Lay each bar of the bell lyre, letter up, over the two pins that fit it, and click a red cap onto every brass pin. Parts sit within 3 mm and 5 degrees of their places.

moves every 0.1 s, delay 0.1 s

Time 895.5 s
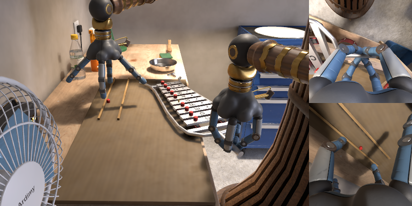C527 R452605501500600500496500400163t500410685i644500660m500593684r354500657e521518579 L554620419500600500591500459015t500519676i511509673m492484675r482494676e603534329

Rt500479494
Rt500490497 Lm507533472
Lm507533473r533510475
hold
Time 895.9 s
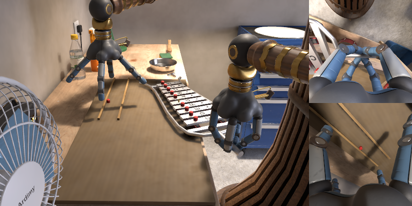C527 R452605501500600500496500400195t500388679i644500660m500609679r354500657e521518579 L554620419500600500591500459015t500519676i511509673m492484675r482494676e603534329

Rt500513500i502500498m500495500 L501495501m506533473r534510474
Rt500514500m500490500 L501494501
Rt500511499m500489499 L501492501499500500500
Rt500507499m500490499 L501490501t501477485m506534473r534509474
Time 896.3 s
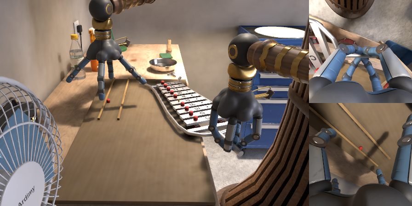C527 R452605501500600500496500400177t500402679i643500660m500599679r354500657e521518579 L554619419500600500591499459015t500519676i511509673m492484675r482494676e602534329

Rt500506500m500489499 L501490501498501500500
Rt500505500m500488500 L499492500t501477485
Rt500506500m500487500 L496494499499502500500t501477485
Rt500507500m500487500 L492495498500503500500t501477485
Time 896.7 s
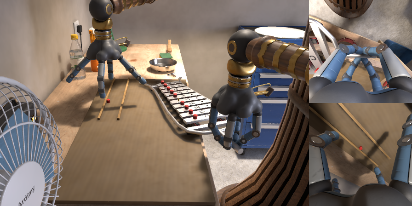C527 R452605501500600500496500400155t500410679i643500660m500584679r354500657e521518579 L553617419501600498591499458015t500519676i511509673m492484675r482494676e600534329

Rt500508500m500487500 L488495496500503500500t501477485
Rt500508500m500488500 L485496495500504500500t501477485
Rt500508500m500488500 L484496495500505500500t501477485
Rt500508500m500488500 L481495495500505500500t501477485
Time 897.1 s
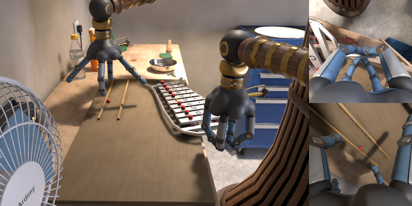C527 R452605501500600500496500400129t500420679i643500660m500569679r354500657e521518579 L547617417501600498588498453015t500519676i511509673m492484675r482494676e596532328

Rt500509500m500488500 L479495495500505500500t501477485
Rt500509500m500488500 L477495495500506501500t501477485
Rt500511500m500488500 L475495495499507501500t501477485r534509475
Rt500512500m500488500 L475495495499507501500t501477485
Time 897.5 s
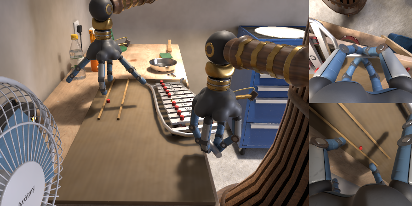C527 R452605501500600500496500400102t500432679i643500660m500554679r354500657e521518579 L536617414501600498584498446015t500519676i511509673m492484675r482494676e589529328

Rt500512500m500488496 L474496495500507501500t501477485
Rt500512500m500488491 L474496496500507500500t501477485
Rt500512500m500489488 L474495497500506500500t501477485
Rt500512498m500488489 L475495497500506501500t501477485
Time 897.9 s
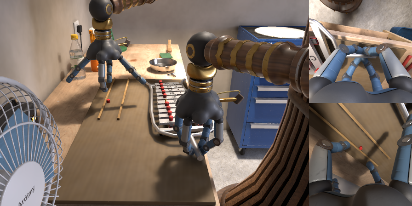C527 R452605501500600500496500400070t500448679i643500660m500538670r354500657e521518579 L524617412501600498579498438015t500519676i511509673m492484675r482494676e581527329

Rt500512492m500489493 L476495498500506501500t501477485
Rt500511489m500490497 L477495499499506501500t501477485
Rt500512488m500493499 L480495498499506501500t501477485
Rt500512492m500494500 L482495497500505501500t501477485
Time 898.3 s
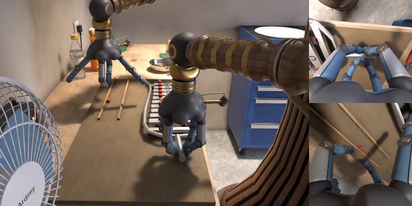C527 R452605501500600500496500400042t500465667i643500660m500526663r354500657e521518579 L514617411500600498573499431015t500519676i511509673m492484675r482494676e574525330

Rm500495500 L484495494500504501500t501477485
Rt500505499 L487495491500504500500t501477485
Rt500504499 L490495487499503500500t501477485m505534473
Rt500504500 L494495484t500476483i473492478m508533475r535506473
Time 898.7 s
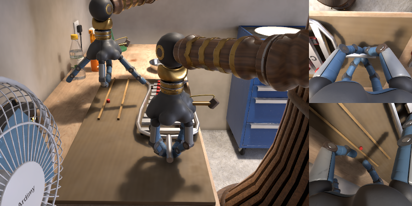C527 R452605501500600500496500400028t500474663i643500660m500521663r354500657e521518579 L507617410500600499569499428015t500518676i511508673m492484675r482494676e571523331

Rt500505500 L497495481499501501500
Rt500502499i502500498m500497498r501500501 L500496481
Rt500502500i504500496m500500499r500501500 L502496482
Rm500501500r499500500 L502495484
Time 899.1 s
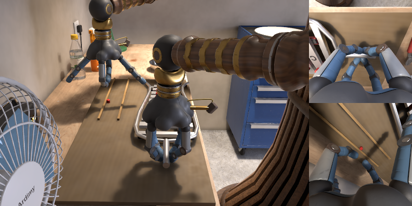C527 R452605501500600500496500400022t500478662i642500661m500520662r354500658e521518579 L506617403499600499569500427015t500518676i511508673m492483675r482493676e574521328

L501495487
L501496490
Rr501500501 L502497492
R501499501 L502500493500500500500
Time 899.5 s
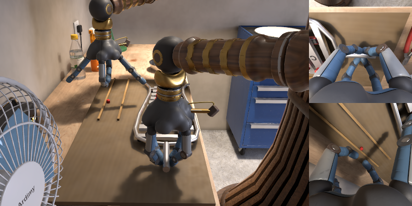C527 R452605501500600500496500400023t500479663i642500661m500521663r354500658e521518579 L506617400499600499569500427015t500518676i511508673m493483675r482493676e576520327

L502502495
L502503496500500500500
L502501497
L502499498500501500500
